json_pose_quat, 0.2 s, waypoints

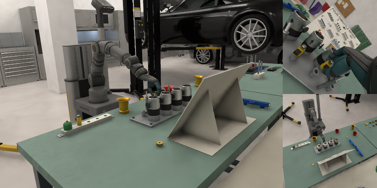R 640 -43 103, 26 -1 -97, 97 0 26, 25, tips 13 20 104, 18 57 105, 3 58 105. Base. Camera 1360 -859 419, -68 68 -28, 71 70 -4
{"arm": {"position": [0.640, -0.043, 0.103], "rotation": [0.094, 0.703, 0.699, 0.088], "gripper": 0.025, "thumb": [0.013, 0.020, 0.104], "index": [0.018, 0.057, 0.105], "middle": [0.003, 0.058, 0.105]}, "base": [0.000, 0.000, 0.000]}

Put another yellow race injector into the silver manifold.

{"arm": {"position": [0.640, -0.042, 0.093], "gripper": 0.010, "thumb": [0.014, 0.031, 0.102], "index": [0.018, 0.051, 0.104], "middle": [0.004, 0.055, 0.104]}}
